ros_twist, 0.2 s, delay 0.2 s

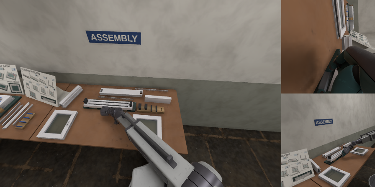R 537 514 41, 63 12 -77, -17 99 2, 18, tips 14 20 122, 15 74 123, 7 32 70, -8 29 64, -17 31 56. Base. Head 5 48. Camera 32 179 873, 67 6 -74, 9 -100 0

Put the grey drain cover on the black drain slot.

twist: {linear: {x: 0.010, y: 0.004, z: 0.020}, angular: {x: 0.00, y: 0.00, z: -0.26}}
gripper: {position: 0.003}
thumb: {thumb_x: 0.000, thumb_y: 0.028, thumb_z: -0.008}
index: {index_x: 0.001, index_y: -0.022, index_z: -0.003}
middle: {middle_x: 0.000, middle_y: 0.000, middle_z: 0.000}
ring: {ring_x: 0.000, ring_y: 0.000, ring_z: 0.000}
little: {little_x: 0.000, little_y: 0.000, little_z: 0.000}
cmd_vel: {linear: {x: 0.000, y: 0.000}, angular: {z: 0.00}}
head: {pan: 0.00, tilt: 0.00}
